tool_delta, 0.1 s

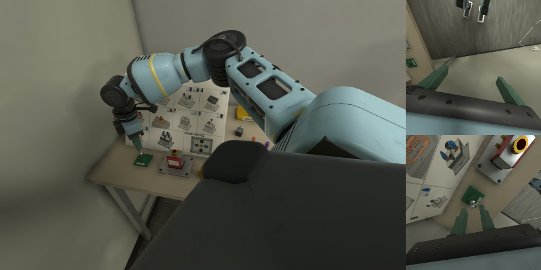R -239 433 427, 0 100 -1, 58 0 -82, 28. L -317 235 27, 0 100 0, -56 0 -83, 110. Base. Head -56 42. Camera 530, 0 67 74, 100 0 0

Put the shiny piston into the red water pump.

R500499519 L500500500
